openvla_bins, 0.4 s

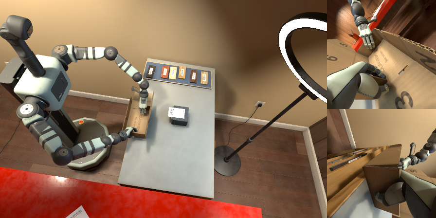R -200 180 1378, 50 48 72, 14 -87 48, 6, tips 11 32 103, 18 50 103, 3 51 104, -10 52 101. L -158 6 1496, -6 53 85, 2 -85 53, 16, tips 13 -29 103, 17 -55 104, 3 -60 104, -10 -56 102. Base. Camera 2179, 7 -50 -86

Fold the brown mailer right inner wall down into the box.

128 129 128 128 128 128 1 128 126 129 128 129 128 128 129 128 128 128 128 128 128 128 128 128 128 65 128 128 128 128 128 128 128 128 128 128 128 128 128 128 128
